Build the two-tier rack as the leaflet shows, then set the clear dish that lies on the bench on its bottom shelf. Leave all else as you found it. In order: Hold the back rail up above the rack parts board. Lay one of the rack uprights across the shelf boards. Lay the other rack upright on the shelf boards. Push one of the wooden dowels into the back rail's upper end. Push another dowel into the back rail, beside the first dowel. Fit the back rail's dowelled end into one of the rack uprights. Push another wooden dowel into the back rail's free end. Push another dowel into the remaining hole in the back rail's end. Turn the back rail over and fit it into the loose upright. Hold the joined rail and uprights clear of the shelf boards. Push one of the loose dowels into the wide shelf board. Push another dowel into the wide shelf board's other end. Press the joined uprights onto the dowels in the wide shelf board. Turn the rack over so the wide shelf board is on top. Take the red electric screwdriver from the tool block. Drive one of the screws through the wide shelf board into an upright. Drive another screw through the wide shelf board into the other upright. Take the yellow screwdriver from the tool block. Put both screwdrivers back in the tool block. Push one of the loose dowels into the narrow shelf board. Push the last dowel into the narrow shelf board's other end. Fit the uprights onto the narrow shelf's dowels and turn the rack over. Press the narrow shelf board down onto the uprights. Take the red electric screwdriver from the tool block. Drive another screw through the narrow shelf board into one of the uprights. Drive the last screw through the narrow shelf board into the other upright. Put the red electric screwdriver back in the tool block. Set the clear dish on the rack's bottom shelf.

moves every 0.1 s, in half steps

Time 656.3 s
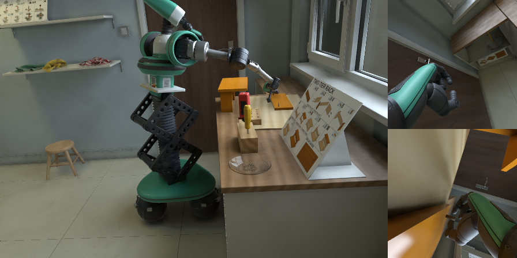C520 R627620726564548560432500573008t517531606i518563608m507544568r490540560l478540555e559546641 L507541828493598516404498473007t517469606i518437608m507457574r490460566l479461559e422546821

R492494493m500500505
R488486489m500499504r500500504l500500502
R484482487m500499503
R485478484r500500502l500500502
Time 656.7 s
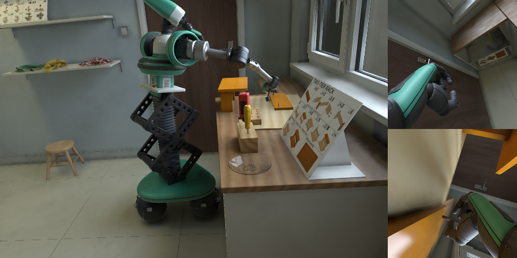C520 R625617723564548560432500573007t517531606i518563608m507543574r490540565l478539557e558544637 L507541828493598516404498473007t517469606i518437608m507457574r490460566l479461559e422546821

R486478488
R492484493l500500502
hold
hold
hold
